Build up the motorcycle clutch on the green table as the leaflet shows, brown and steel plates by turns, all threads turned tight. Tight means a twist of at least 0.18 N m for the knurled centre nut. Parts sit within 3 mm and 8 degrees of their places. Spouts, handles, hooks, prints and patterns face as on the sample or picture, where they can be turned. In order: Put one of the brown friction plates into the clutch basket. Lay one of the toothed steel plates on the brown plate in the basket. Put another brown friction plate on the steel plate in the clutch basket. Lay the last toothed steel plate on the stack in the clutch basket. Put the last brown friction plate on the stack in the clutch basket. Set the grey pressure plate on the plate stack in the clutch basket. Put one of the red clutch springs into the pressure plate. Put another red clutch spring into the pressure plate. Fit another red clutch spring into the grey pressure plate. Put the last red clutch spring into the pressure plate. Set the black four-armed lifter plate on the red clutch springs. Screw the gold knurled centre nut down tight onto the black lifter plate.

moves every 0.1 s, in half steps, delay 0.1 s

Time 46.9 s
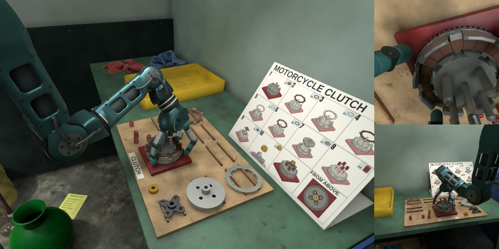C533 R491619399500600500405500530123t500460652i573542652m426543652e431575356

R500498500
R500486500
R500468500t500501499
R500444500
R504426498
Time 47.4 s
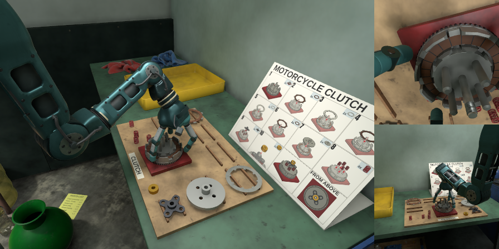C533 R491612399500600500405500530121t500462651i573542652m427542652e432575357

R525424490
R550436480
R572464470499498502500
R588488463
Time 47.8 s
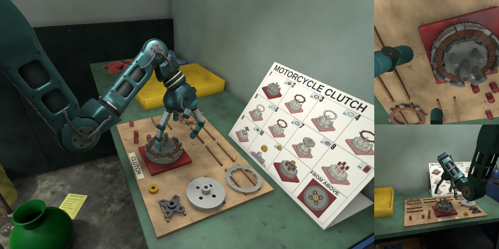C533 R500599395500600500404500530121t500462651i573542652m427542652e440573361

R597500460t500500501
R598502461
R595504461501498498500
R595506461
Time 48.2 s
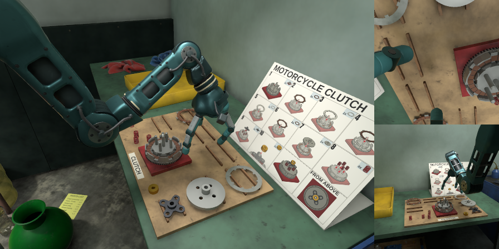C533 R520600387499600500404499529121t500462652i573542652m427542652e452569362

R594514460498498499500
R592524461
R586540466500498497500
R580552469
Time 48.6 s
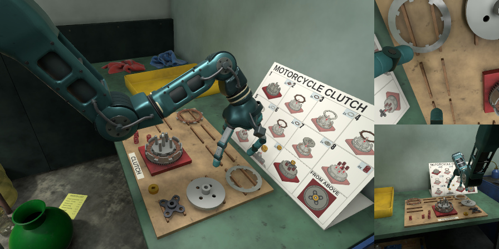C533 R540605379499600500404499527121t500462652i573542652m427542652e464564361

R566558473
R554558478
R533550487
R514536496
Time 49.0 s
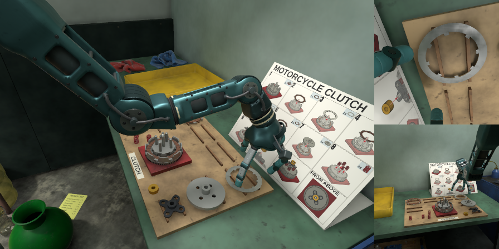C533 R552616374499600500404499527121t500462652i573542652m427542652e472559360

R502520501
hold
hold
R500500500
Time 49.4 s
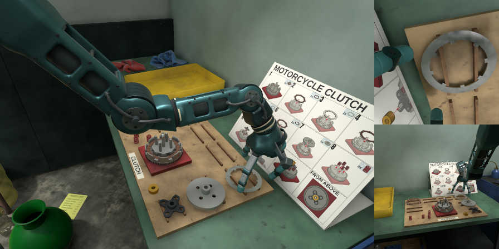C533 R552619374500600500404500527121t500462652i573542652m427542652e472559360

R500502500
R500512500
R500522500
R500526500
R500526500
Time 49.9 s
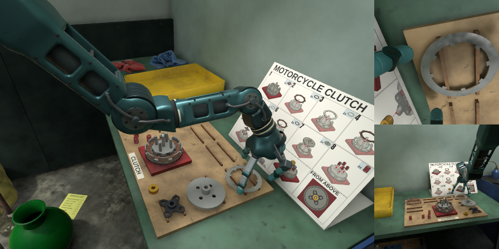C533 R552622374500600500404500527121t500462652i573542652m427542652e472559360

R500524500
R500518500
hold
hold
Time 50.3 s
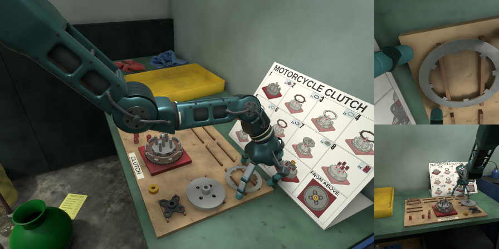C533 R552626374500600500404500527121t500462652i573542652m427542652e473558360

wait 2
Ri499499499m501500499
Ri491495503m509495503
Ri490494503m509495503
Ri490494503m510494503
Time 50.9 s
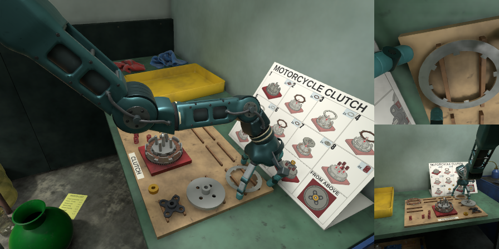C533 R552626374500600500404500527114t500462652i568539654m431540654e473558360

Ri493496501
Ri492495501m507496501
Rt500499500i491495501m508496501
Rt500498500i489494501m508495501
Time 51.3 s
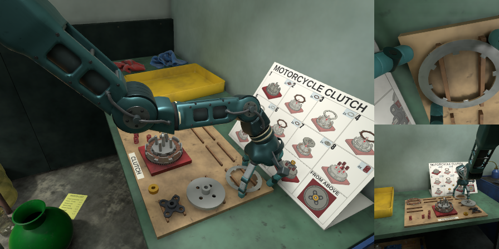C533 R552626374500600500404500527103t500462652i561535655m438536655e473558360

Ri488493501m509495501
Ri487492501m510494501
Ri487492501
hold
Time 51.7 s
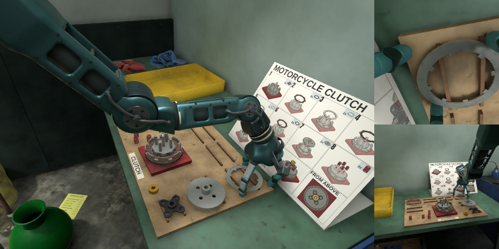C533 R552626374500600500404500527101t500460652i558534655m439535655e473558360

Rt500499501
R502490501
R497472503
R484448510
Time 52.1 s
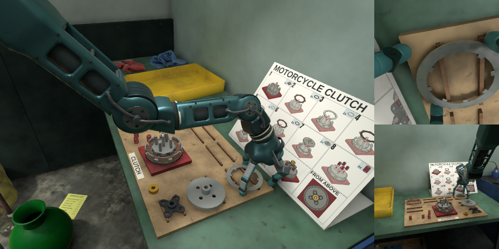C533 R552623374500600500404500527102t500459653i557533655m439535655e472559360

R464432514
R447422520
R435422525499502502500
R423432530
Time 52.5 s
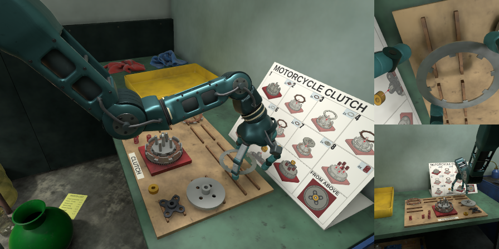C533 R542608378501600500404501528102t500459653i557533655m439535655e464564361

R412448537500502503500
R403466540500502503500
R401480540
R398490541500504503500
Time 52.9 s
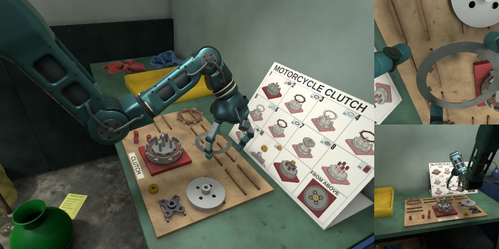C533 R523599386501600500404501529102t500459653i557533655m439535655e452569362

R396496542
R396500542
R399504542499502502500
R408512539
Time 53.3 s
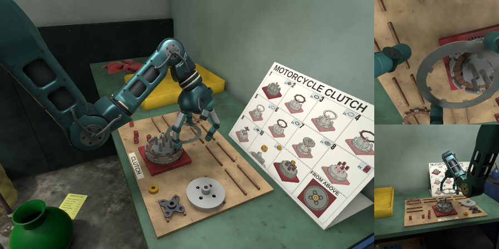C533 R501599394500600500405500531102t500459653i557533655m439535655e440573361

R424520532502502501500
R453528520
R482530508
R499520502
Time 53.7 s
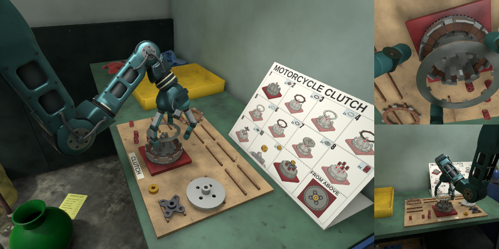C533 R490604399500600500405500532102t500459653i557533655m439535655e434574359

R500508500
R500502500
hold
hold
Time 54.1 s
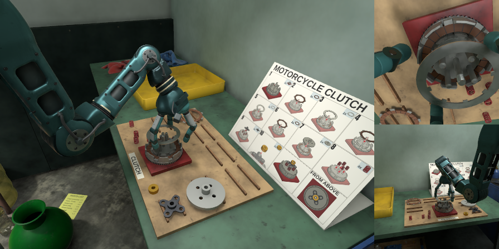C533 R490605399500600500405500532102t500459653i557533655m439535655e434574359

R498500496499506502500
R498502493499510502500
R500502494
hold
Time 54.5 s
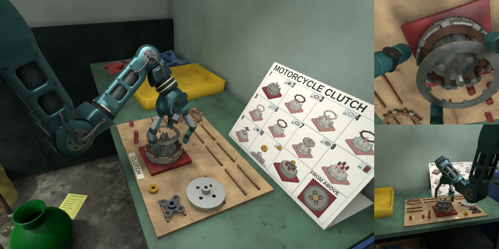C533 R490606398499600500407499536102t500459653i557533655m439535655e434574359

hold
hold
R500508500
R500520500498502499500
R498530499
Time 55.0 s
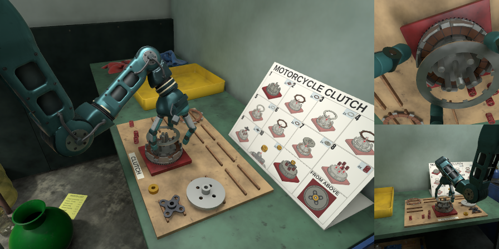C533 R490608398500600500407500536102t500459653i557533655m439535655e433574358

R499536502501500498500
R499532502
R500522500
R500512500
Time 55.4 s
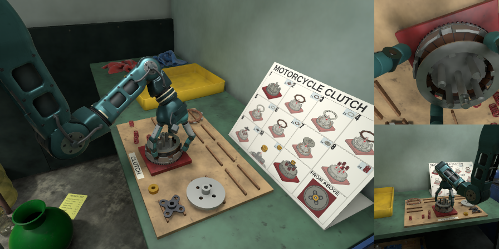C533 R489614398500600500407500536102t500459653i557533655m439535655e432575356

R500504500
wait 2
R500500500
R500502500
R500506500
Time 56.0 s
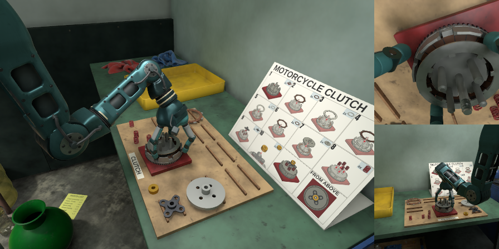C533 R490615398500600500407500536102t500459653i557533655m439535655e432575356

R500508500
R500510500
R500512500
hold
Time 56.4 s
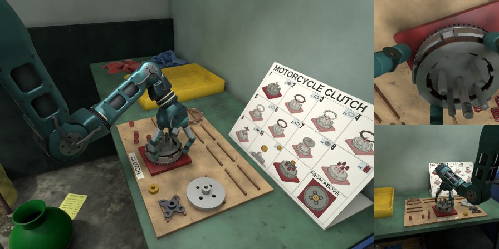C533 R490616398500600500407500536102t500459653i556532655m438536654e431575356

hold
Ri493496501m512493502
hold
R498504499
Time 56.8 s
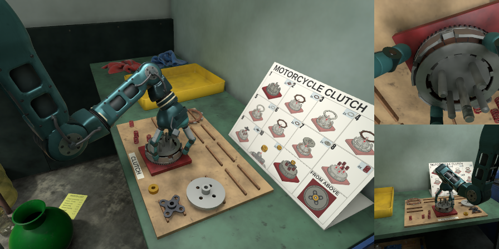C533 R490617398500600500407500535102t500459653i556532655m438536654e431575356

R497502497498504499500
R497500497
hold
R498500499500504500500
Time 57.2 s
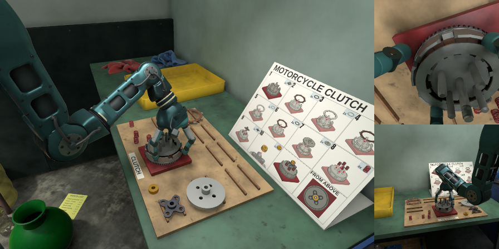C533 R489616398500600500407500536102t500459653i555532655m437536654e431575356

hold
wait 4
R498498499
R498496499
hold
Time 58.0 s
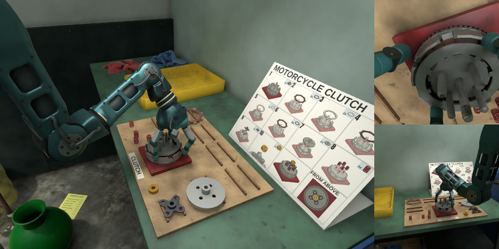C533 R489616398500600501407500537102t500459653i555532655m437537654e431575355

hold
hold
Ri503502501m500500502
Ri502501501m502499502
Rm504498503
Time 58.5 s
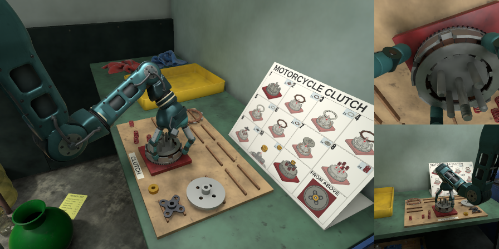C533 R489616398500600500407500537103t500459653i555532656m435537655e431575356

R497500500i503502500m503498502
Ri505503500m501499502
Ri506504499m498501500
R497500500499502502500i509505498m494504498
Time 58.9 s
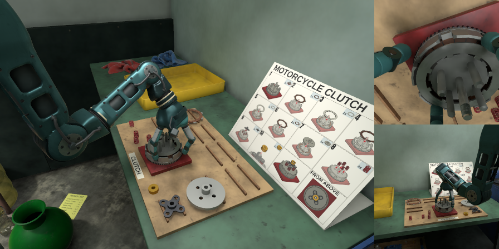C533 R489616398500600500407500537104t500459653i556532657m434538656e431575356

Ri512507497m489506495
Ri513508496m490506495
Ri513508496m497502498
R497502500i509505497m501499501
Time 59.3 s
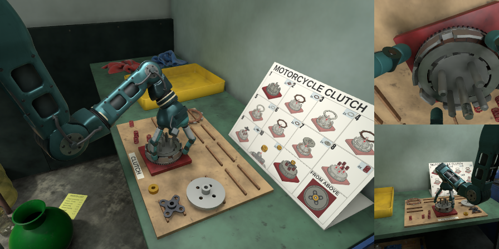C533 R489616397500600500407500538119t500459653i565538654m424544652e431575356

Rm502499501
R502498501i503502500
R502490501500502500500t500501499i503502500
R503484505500504500500t500502499
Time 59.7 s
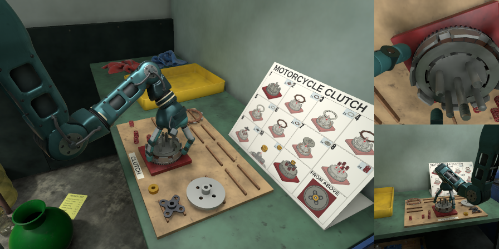C533 R489615398500600500408500538123t500459653i572542653m426543653e432575356

R507486517500510500500t500502499
R510490528500516500500t500502499i500500499
R512498532500516500500
R510504528500514500500
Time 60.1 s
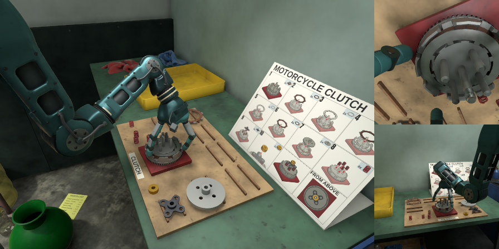C533 R491613402500600500411500546122t500462651i573542652m426543653e435573362

R507504517
hold
hold
R500504500
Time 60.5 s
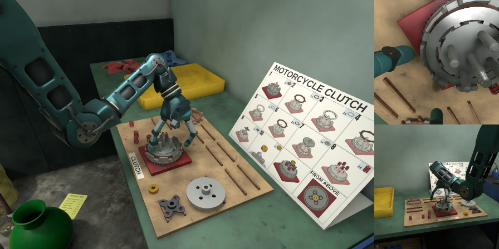C533 R492614405500600500413500550122t500462651i574542652m426543653e437573364

R503508503
hold
R500502500
R498502496
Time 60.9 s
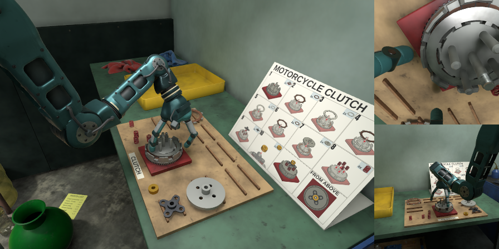C533 R492615405500600500413500550122t500462651i574542652m426543653e437573364

R497502495
hold
R498502496
hold
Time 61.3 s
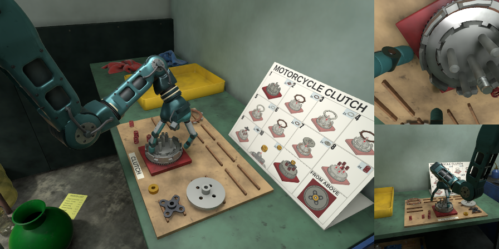C533 R492615404500600500413500550122t500462651i574542652m426543653e436573363

hold
hold
R500484500
R500464500
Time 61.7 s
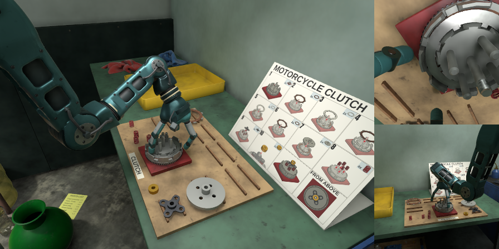C533 R492614404500600500413500550122t500462651i574542652m426543653e436573363

R500440503
R504426511500496500500
R512442537500484500500
R520466565500472500500
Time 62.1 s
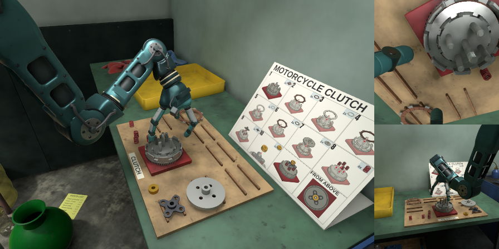C533 R493601407500600500411500545122t500462651i574542652m426543653e440571368

R527486582500466500500
R528496586500464500500
R527500588500464500500
R527500588500464500500
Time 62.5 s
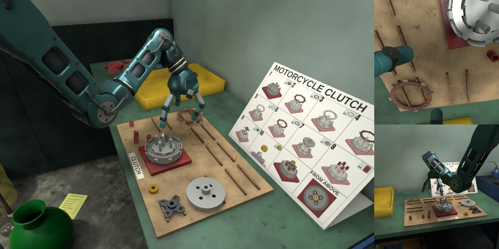C533 R498599425500600499402500521122t500462651i574542652m426543653e446566379

R528500586501464498500
R528498586503464500500
R528494586503464500500
R528492586503464500500
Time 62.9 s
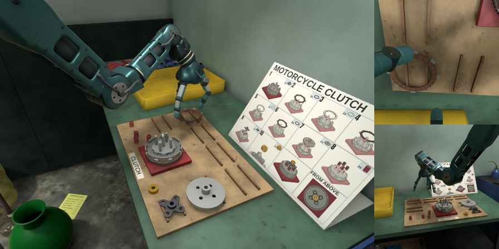C533 R504599443500600499400500494122t500462651i574542652m426543653e452558390

R527486585501464498500
R527480585501464498500
R524472579503468500500
R523470571503474500500
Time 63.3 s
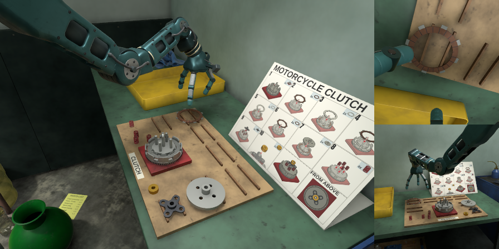C533 R510595461500600499405500469122t500462651i574542652m426543653e458546401

R516486549
R510504528501496498500
R504510511
hold
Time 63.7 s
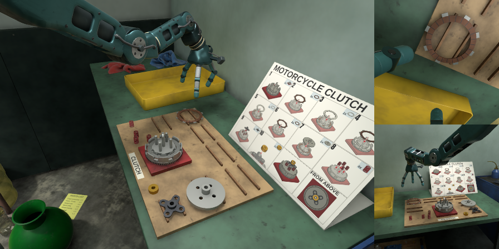C533 R512594469500600500407500463122t500462651i574542652m426543653e461538406

hold
hold
R501504498
R500516500e500514500
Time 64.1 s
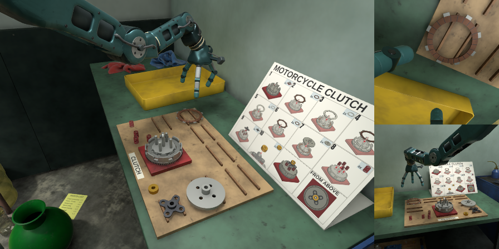C533 R512594469500600500407500463122t500462651i574542652m426543653e461538406

R500532500e500532500
R500544500e500542500
R500552500e500542500
R500548500e500540500
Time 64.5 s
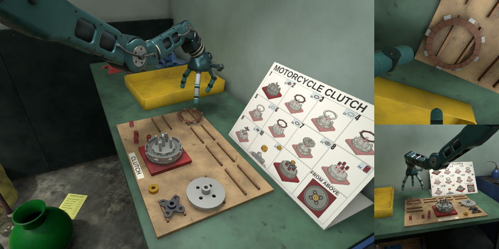C533 R512603469500600500407500463122t500462651i574542652m426543653e461546406

R500542500e500540500
R500538500e500540500
R500538500e500540500
R500540500e500540500
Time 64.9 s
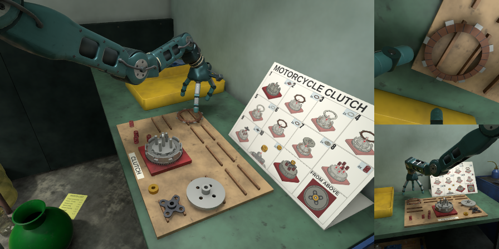C533 R512613469500600500407500463122t500462651i574542652m426543653e461554406

R500540500e500540500
R500534500e500540500
R500520500e500536500
hold
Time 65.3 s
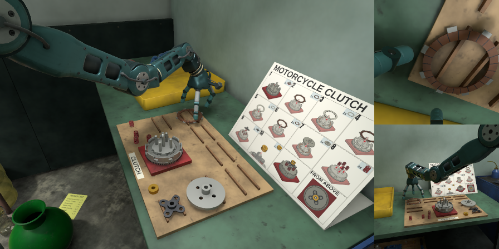C533 R512619468500600500407500464122t500462651i574542652m426543653e461563406

hold
hold
hold
hold
R500512500
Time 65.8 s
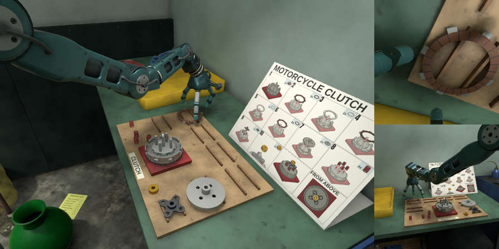C533 R512619469500600500407500463122t500462651i574542652m426543653e461563406

R498524499
R500530500
R500530500
R500522500
